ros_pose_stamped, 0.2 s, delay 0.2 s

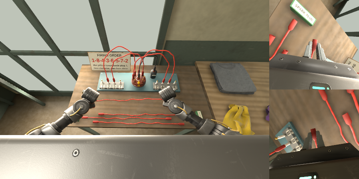R 447 -253 72, 19 -34 -92, -90 32 -31, 16. L 436 332 71, 16 43 -89, 89 33 32, 16. Base. Head 0 60. Camera 117 0 818, 50 0 -87, 0 -100 0
right_pose: {position: {x: 0.4467, y: -0.2527, z: 0.0723}, orientation: {x: 0.549, y: -0.811, z: 0.201, w: 0.017}}
right_gripper: {position: 0.0157}
left_pose: {position: {x: 0.4364, y: 0.3324, z: 0.0707}, orientation: {x: -0.532, y: -0.814, z: -0.229, w: 0.049}}
left_gripper: {position: 0.0157}
base: {forward: 0.0000, left: 0.0000, turn_left: 0.000}
head: {pan: -0.001, tilt: 1.048}

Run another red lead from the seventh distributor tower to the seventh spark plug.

right_pose: {position: {x: 0.4752, y: -0.2499, z: 0.0998}, orientation: {x: 0.445, y: -0.868, z: 0.204, w: -0.084}}
right_gripper: {position: 0.0000}
left_pose: {position: {x: 0.4631, y: 0.3207, z: 0.0944}, orientation: {x: -0.423, y: -0.874, z: -0.234, w: -0.049}}
left_gripper: {position: 0.0000}
base: {forward: 0.0001, left: 0.0000, turn_left: 0.000}
